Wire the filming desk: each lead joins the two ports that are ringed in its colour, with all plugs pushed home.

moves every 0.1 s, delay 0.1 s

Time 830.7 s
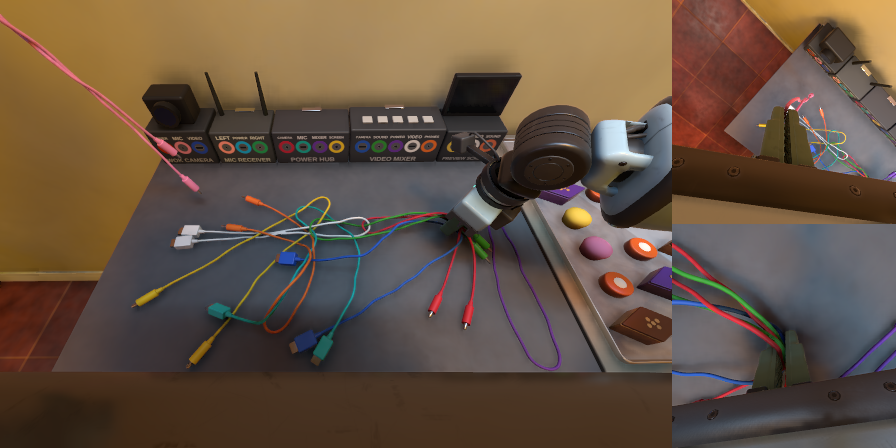C555 R550602319485598516570499571006e625539273 L407503326488598517585501552003e381491260 E500555

R500500500
hold
hold
hold
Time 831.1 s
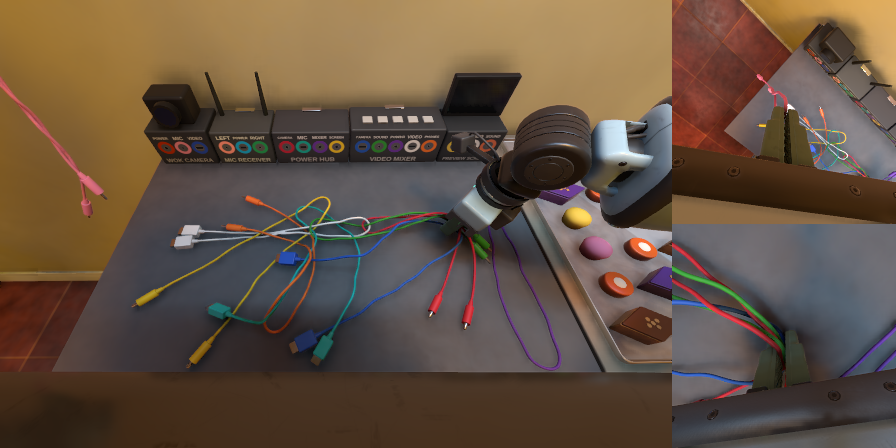C555 R550602319485598516570499571006e625539273 L407503326488598517586501552003e381491260 E500555

hold
hold
hold
hold
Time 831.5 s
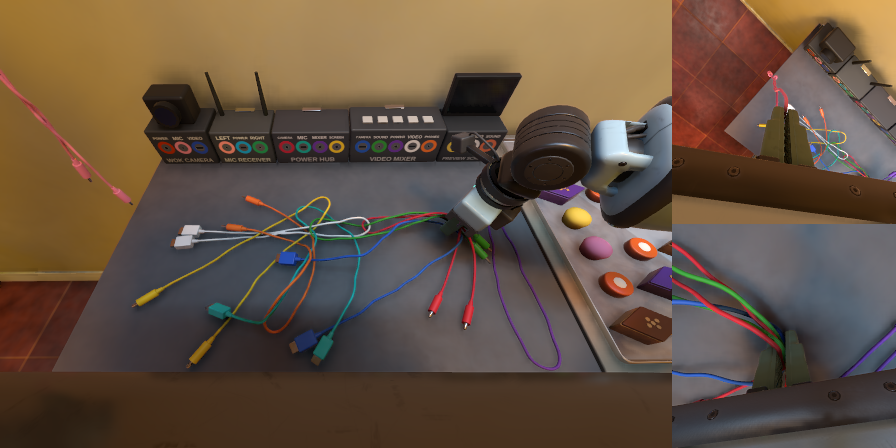C555 R550602319485598516570499571006e625539273 L407503326488598517586501552003e381491260 E500555

hold
hold
hold
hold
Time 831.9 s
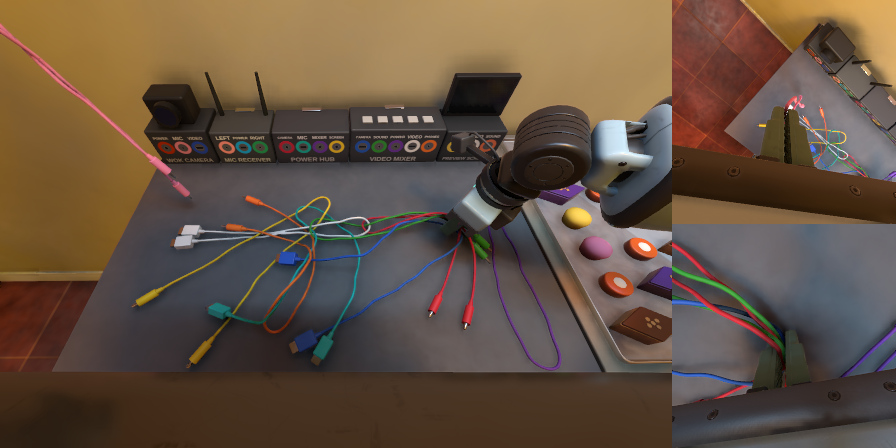C555 R550602319485598516570499571006e625539273 L407503326488598517586501552003e381491260 E500555

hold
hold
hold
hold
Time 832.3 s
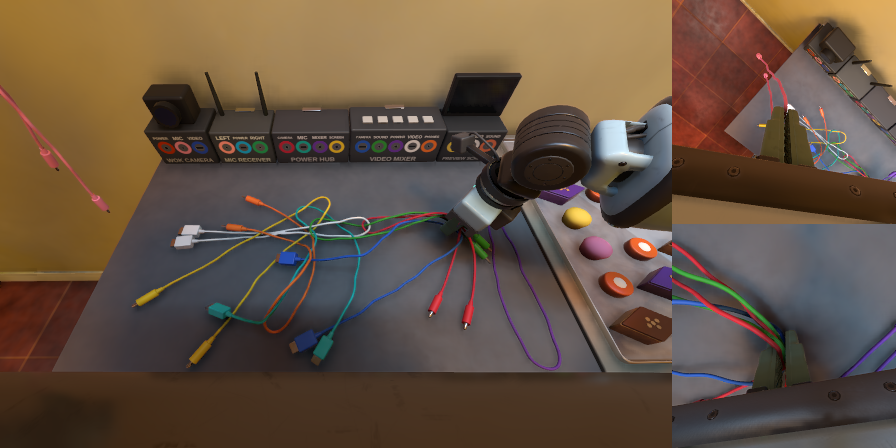C555 R550602319485598516570499571006e625539273 L407503326488598517586501552003e381491260 E500555

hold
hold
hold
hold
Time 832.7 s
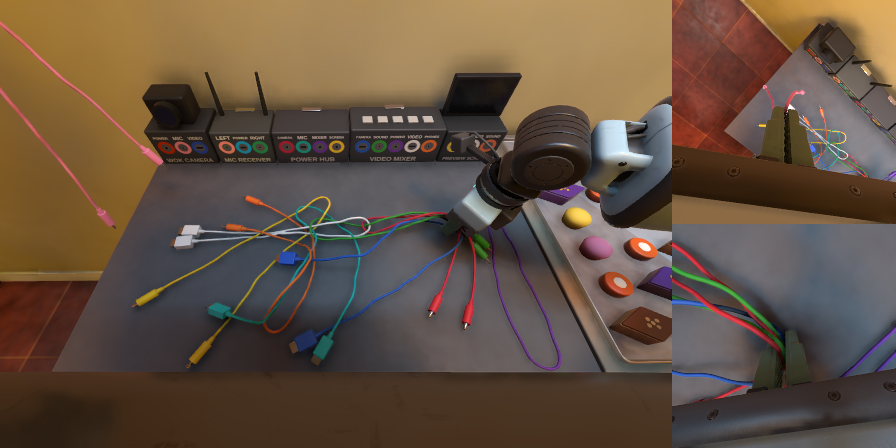C555 R550602319485598516570499571006e625539273 L407503326488598517586501552003e381491260 E500555

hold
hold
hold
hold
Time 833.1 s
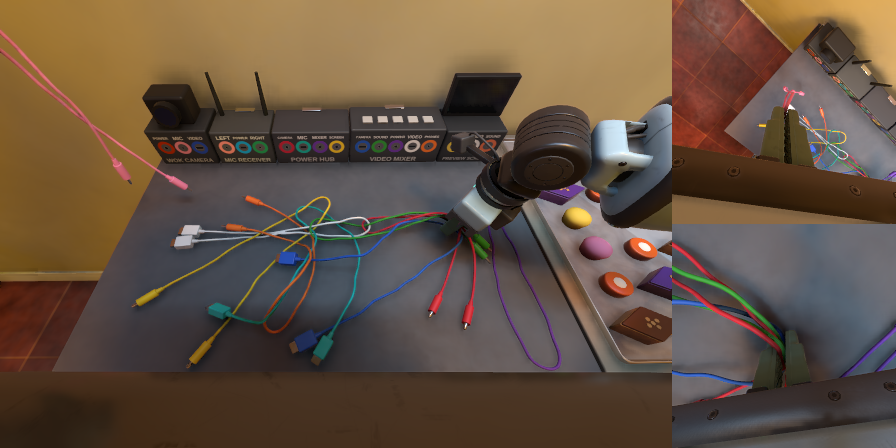C555 R550602319485598516570499571006e625539273 L407503326488598517586501552003e381491260 E500555

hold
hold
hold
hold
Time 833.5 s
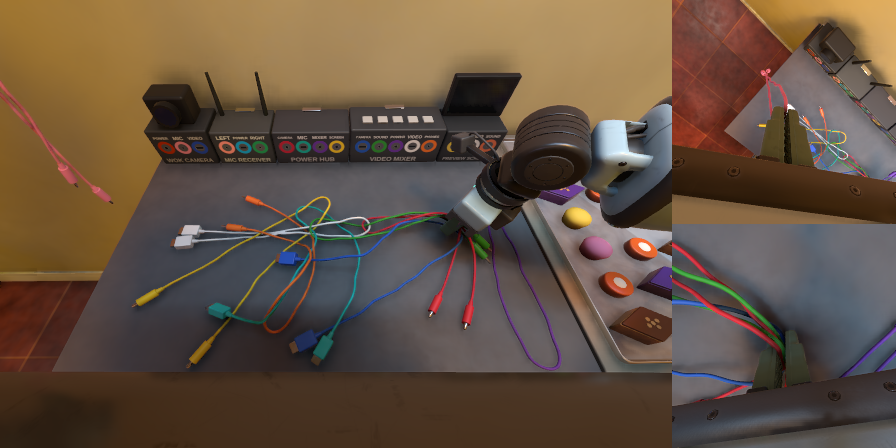C555 R550602319485598516570499571006e625539273 L407503326488598517586501552003e381491260 E500555

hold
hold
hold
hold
